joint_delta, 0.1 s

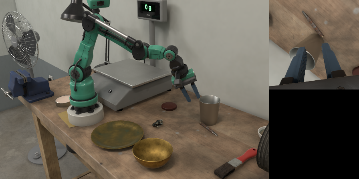R joints 15 23 117 11 67 -107, 420 -81 135, 42 7 -91, -91 2 -42, 24. Camera 346 -1017 571, -12 91 -40, 99 11 -5

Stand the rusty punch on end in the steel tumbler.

R495641469466578385500
